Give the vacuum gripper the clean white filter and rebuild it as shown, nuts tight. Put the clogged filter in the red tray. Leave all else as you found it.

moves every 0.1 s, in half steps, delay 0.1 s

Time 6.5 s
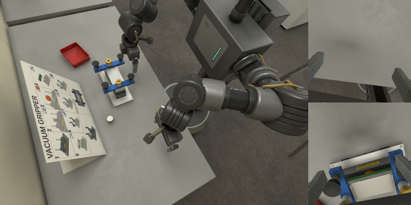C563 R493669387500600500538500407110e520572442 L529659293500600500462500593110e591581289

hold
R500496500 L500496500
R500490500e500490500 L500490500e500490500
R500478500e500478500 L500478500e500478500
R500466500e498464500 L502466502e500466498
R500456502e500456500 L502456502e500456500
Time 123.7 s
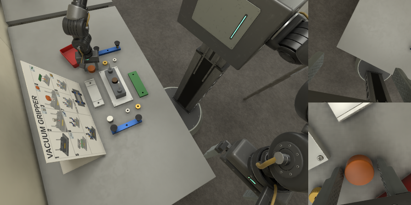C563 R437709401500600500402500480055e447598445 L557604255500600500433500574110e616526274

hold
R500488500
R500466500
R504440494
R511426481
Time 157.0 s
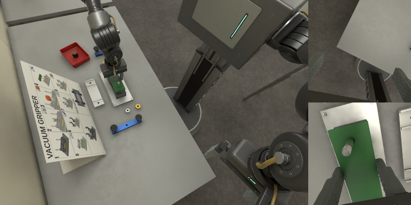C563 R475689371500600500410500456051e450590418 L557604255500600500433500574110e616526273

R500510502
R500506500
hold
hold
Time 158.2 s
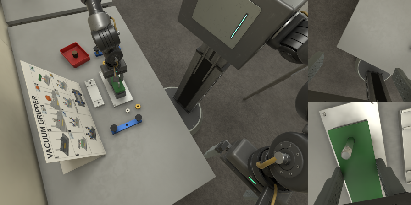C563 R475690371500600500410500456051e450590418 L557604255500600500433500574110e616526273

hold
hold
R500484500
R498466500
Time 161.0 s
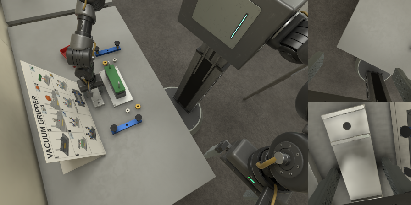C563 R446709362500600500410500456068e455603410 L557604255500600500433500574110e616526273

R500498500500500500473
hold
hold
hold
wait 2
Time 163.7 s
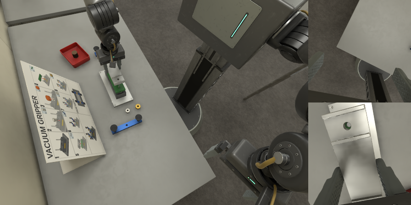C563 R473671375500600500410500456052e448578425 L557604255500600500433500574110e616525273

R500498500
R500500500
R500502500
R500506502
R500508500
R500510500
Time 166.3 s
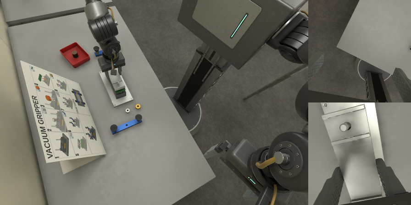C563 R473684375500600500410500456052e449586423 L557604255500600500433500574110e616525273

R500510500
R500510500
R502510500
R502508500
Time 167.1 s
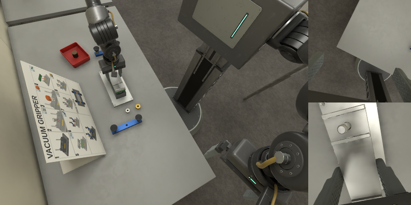C563 R473687375500600500410500456052e449589423 L557604255500600500433500574110e616525273

R500498500
hold
hold
hold
R500500500500500500514
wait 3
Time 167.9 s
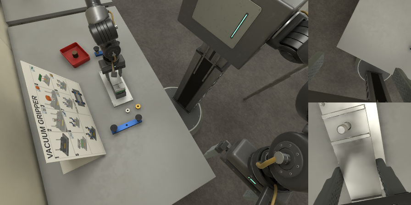C563 R473687375500600500410500456065e449589423 L557604255500600500433500574110e616525273

R500492500
R500474502
R498450506500504500500
R495430520500512500500
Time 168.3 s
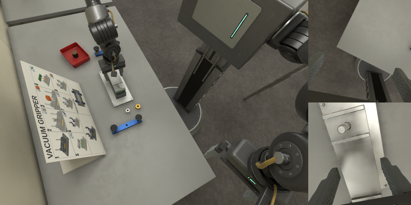C563 R473684375500600500410500456066e449586424 L557604255500600500433500574110e616525273

R490424541500528500500
R482438569500550500500
R473462594502568500500e491456595
R468488610502578500500e494470612
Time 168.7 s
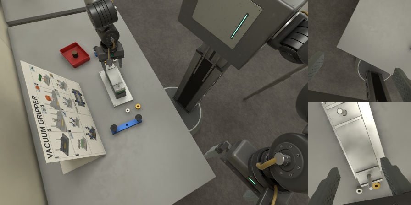C563 R471671384500600500403500478066e447577437 L557604255500600500433500574110e616525273

R468506614500582500500e500488620
R470520616500584500500
R470528614500582500500
R470540612502580500500
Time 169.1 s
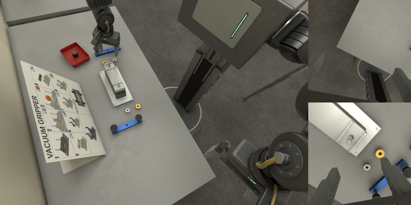C563 R464672406500600500405500532066e448578461 L557604255500600500433500574110e616525273

R470548608500578500500
R471554604500576500500
R475560595500568500500
R478562579502556500500
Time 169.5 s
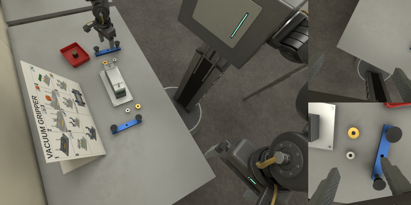C563 R459682426500600500433500575066e454585482 L557604255500600500433500574110e616525273

R483558557500542500500
R490546533500526500500
R495532516500512502500
hold
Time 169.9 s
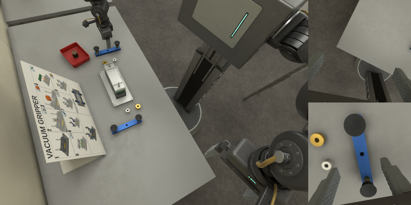C563 R456692437501600500454500589066e457588487 L557604255500600500433500574110e616525273

hold
R500498500500500500500
hold
R500502500500500500482
R500520500
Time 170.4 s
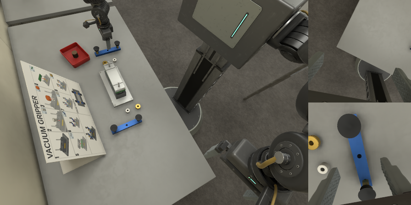C563 R456693437500600500455500589066e457589487 L557604255500600500433500574110e616525273

R502542500
R502556500
R502556500
R500548500
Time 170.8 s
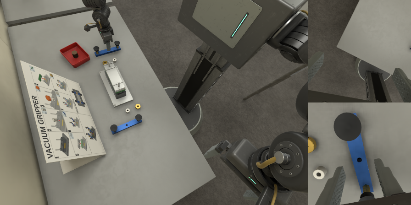C563 R456701437500600500455500589048e456593484 L557604255500600500433500574110e616525273

R500538500
R500522500
hold
hold
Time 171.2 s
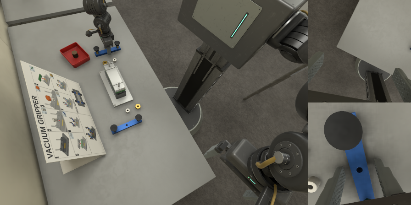C563 R456708437500600500455500589048e455596482 L557604255500600500433500574110e616525273

R500500500
hold
R500500500500500500467
hold
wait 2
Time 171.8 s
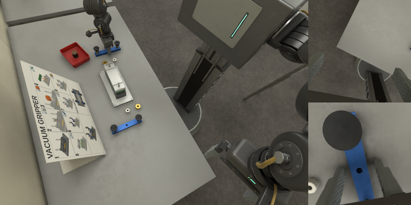C563 R456708437500600500455500589041e455596482 L557604255500600500433500574110e616525273

hold
hold
R500492498
R502472496
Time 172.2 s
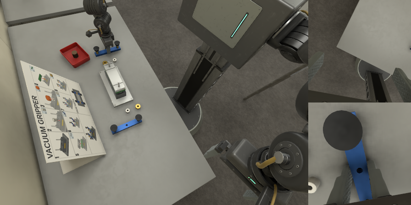C563 R456708437500600500455500589025e455596482 L557604255500600500433500574110e616525273

R503448484
R508424466
R513412445e485462473
R516410429e477460453
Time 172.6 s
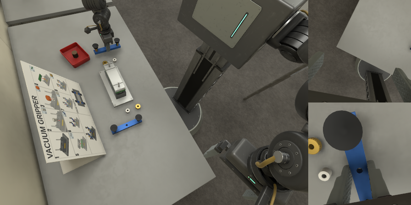C563 R457695431500600500455500589025e454590481 L557604255500600500433500574110e616525273

R516414419e473458437
R517418413
R517424413
R521426409
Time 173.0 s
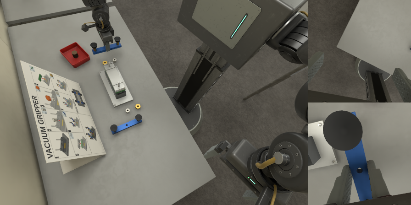C563 R460679416500600500455500589025e449583468 L557604255500600500433500574110e616526273

R521434407
R521442405
R519456411
R516476423
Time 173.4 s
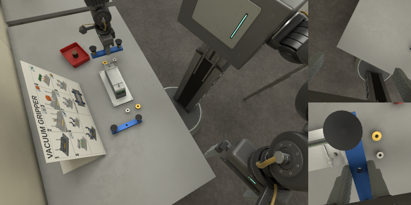C563 R464668398500600500455500589025e447577451 L557604255500600500433500574110e616526274

R511496443
R508510468
R503514486
R502510498
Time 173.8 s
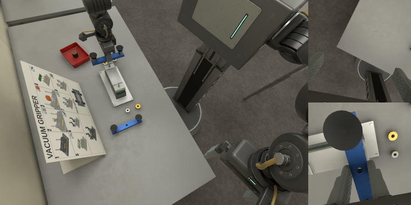C563 R466669390500600500455500589025e447577442 L557604255500600500433500574110e616526273

hold
hold
R500498500500502500500
hold
hold
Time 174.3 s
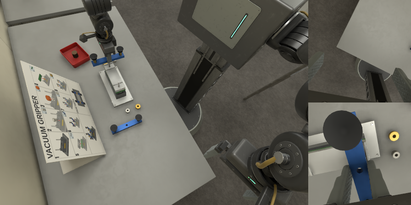C563 R466670390500600500456500590025e447578442 L557604255500600500433500574110e616526273

hold
R500502500
R500504500e500498498
R500508500e500496496
R500508500e500502498
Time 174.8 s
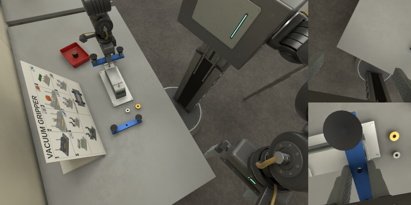C563 R466670390500600500456500590025e447578442 L557604255500600500433500574110e616526273

R502510500e498508502
R500512502e500510500
R500510500
R500512500
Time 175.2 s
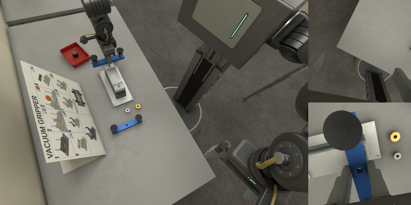C563 R466673390500600500456500590025e446579441 L557604255500600500433500574110e616526273

R502510500
R502512500
R500512500
R500512500
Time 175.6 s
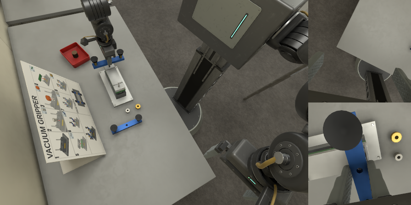C563 R466675390500600500456500590025e446581441 L557604255500600500433500574110e616525273

R500510502
R500510500
R500512500
R502512500
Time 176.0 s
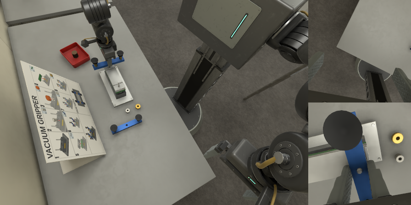C563 R466677390500600500456500590025e446582441 L557604255500600500433500574110e616525273

R502512500
R500510500
R500510500
R500510502
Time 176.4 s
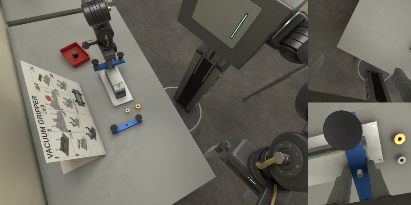C563 R466680390500600500456500590025e446584440 L557604255500600500433500574110e616525273

R500512500
R500512500
hold
hold
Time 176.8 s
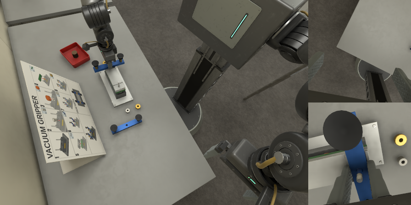C563 R466682390500600500456500590025e447585440 L557604255500600500433500574110e616525273

hold
hold
R500502500500500500517
hold
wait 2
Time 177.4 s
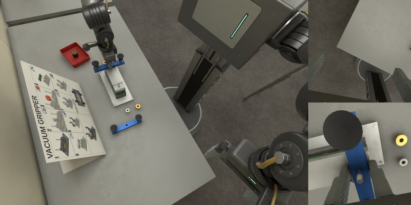C563 R466683390500600500456500590042e447586440 L557604255500600500433500574110e616525273

hold
hold
R502490502
R502470502
R502448494
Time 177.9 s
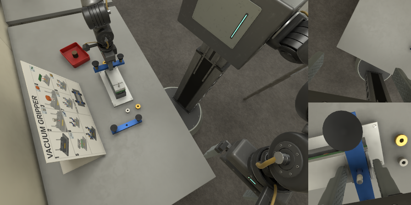C563 R466682390500600500456500590042e447585440 L557604255500600500433500574110e616525273

R501434482
R502436460e502456470
R506452430e505462440
R511476403e513476405
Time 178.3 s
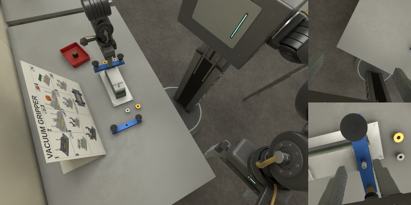C563 R466670385500600500456500590042e447577435 L557604255500600500433500574110e616525273

R516500387
R522518385
R526530386
R532536390498498500500
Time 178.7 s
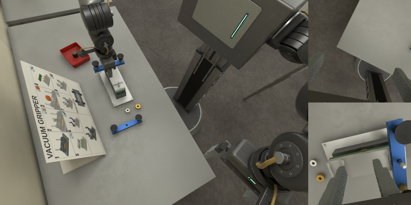C563 R469670367500600501456499590042e450577419 L557604255500600500433500574110e616525273

R536542394
R541544396
R545548398
R549550399
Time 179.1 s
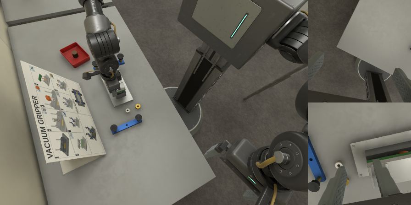C563 R476679344500600500455500589042e461585394 L557604255500600500433500574110e616525273

R553552405
R553550411
R550548423
R543540438
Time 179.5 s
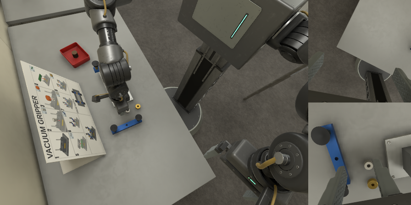C563 R485687328500600500455500589042e471591381 L557604255500600500433500574110e616525273

R532528456
R519518473
R507508488
hold
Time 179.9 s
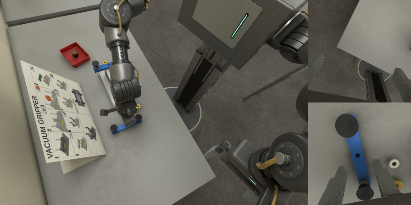C563 R492693318500600500455500589042e482597372 L557604255500600500433500574110e616525273

R500500502
hold
R500502500
R498520500
